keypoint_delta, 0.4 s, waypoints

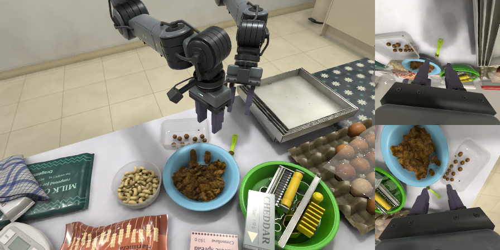R 26 431 415, 0 100 0, -65 0 76, 45. L 117 460 489, -17 82 -54, 95 0 -30, 40. Base. Camera 568, -5 73 69, 100 7 0

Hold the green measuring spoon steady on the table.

done
